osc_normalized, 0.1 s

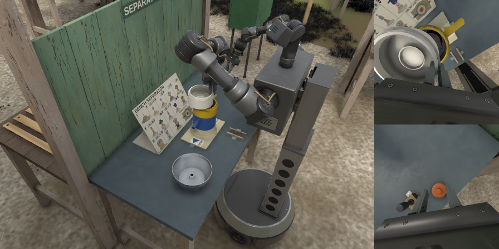R 515 -470 93, 23 35 -91, 83 -56 -1, 42. L 368 80 300, 0 0 -100, -75 -66 0, 10. Base. Camera -134 1179 1194, 37 -62 -69, -86 -52 0

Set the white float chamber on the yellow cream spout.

[-0.002, -0.003, -0.008, 0.000, 0.000, 0.000, 0.24, -0.021, -0.046, -0.019, 0.000, 0.000, 0.000, 1.00, 0.000, 0.000, 0.000]
